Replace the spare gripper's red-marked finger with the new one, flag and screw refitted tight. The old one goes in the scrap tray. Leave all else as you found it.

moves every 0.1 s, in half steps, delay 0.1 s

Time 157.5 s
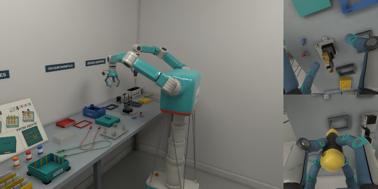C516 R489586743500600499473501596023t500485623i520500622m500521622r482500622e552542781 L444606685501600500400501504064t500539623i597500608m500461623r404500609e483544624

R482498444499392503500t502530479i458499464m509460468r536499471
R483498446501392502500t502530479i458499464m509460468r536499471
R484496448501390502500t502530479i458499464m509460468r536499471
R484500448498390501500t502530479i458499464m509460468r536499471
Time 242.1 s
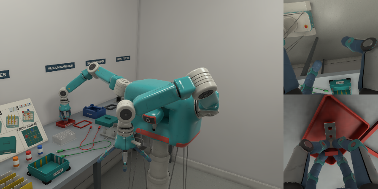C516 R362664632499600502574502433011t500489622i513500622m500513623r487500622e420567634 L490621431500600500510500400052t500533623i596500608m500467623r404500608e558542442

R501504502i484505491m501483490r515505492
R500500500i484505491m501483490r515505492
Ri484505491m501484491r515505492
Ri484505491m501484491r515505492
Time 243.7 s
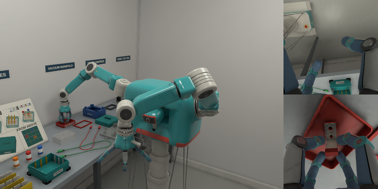C516 R362666632500600502574501433030t500478623i523500623m500522623r478500623e418566631 L490621431500600500510500400052t500533623i596500608m500467623r404500608e558542442

R501492502
R501486502
R503474501e509492509
R502462499e515486512
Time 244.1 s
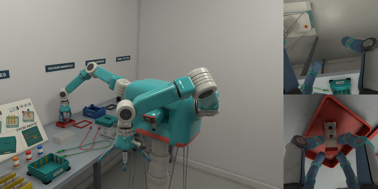C516 R362665632500600502574502433032t500478623i523500623m500523623r477500623e418566632 L490621431500600500510500400052t500533623i596500608m500467623r404500608e558542442

R506446499e526482520
R510430497
R519414492
R526404489
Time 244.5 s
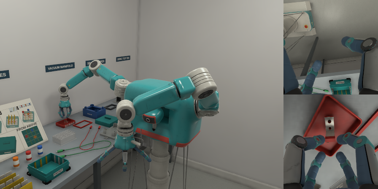C516 R363654631500600502574502433032t500478623i523500623m500523623r477500623e424562636 L490621431500600500510500400052t500533623i596500608m500467623r404500608e558542442

R531402486
R533402485e550482526
R531408486e545486521
R529416487e537486514
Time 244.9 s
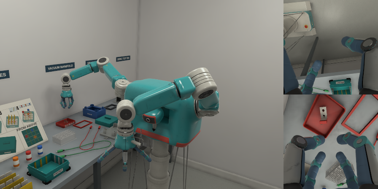C516 R369633628499600502574502433032t500478623i523500623m500523623r477500623e436557643 L490621431500600500510500400052t500533623i596500608m500467623r404500608e558542442

R522436491e525490509
R514458493
R507478496
hold
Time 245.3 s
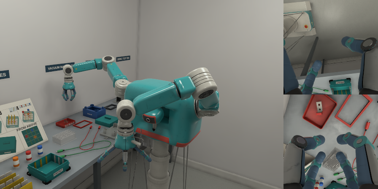C516 R373619626499600502574502433032t500478623i523500623m500523623r477500623e442555645 L490621431500600500510500400052t500533623i596500608m500467623r404500608e558542442

hold
R500498500
hold
hold
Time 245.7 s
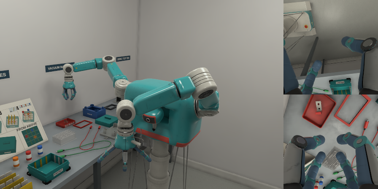C516 R374618626500600502574502433032t500478623i523500623m500523623r477500623e442555645 L490621431500600500510500400052t500533623i596500608m500467623r404500608e558542442

hold
R500498500
hold
hold
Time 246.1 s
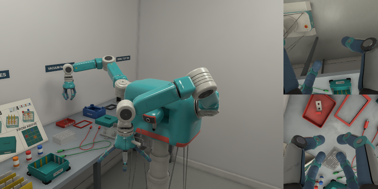C516 R374618625500600502574502433032t500478623i523500623m500523623r477500623e442555645 L490621431500600500510500400052t500533623i596500608m500467623r404500608e558542442

hold
hold
hold
hold
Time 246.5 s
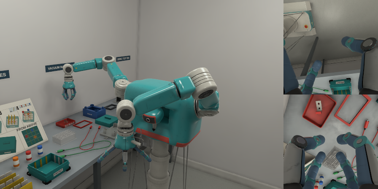C516 R374618625500600502574502433032t500478623i523500623m500523623r477500623e442555645 L490621431500600500510500400052t500533623i596500608m500467623r404500608e558542442

hold
hold
hold
hold
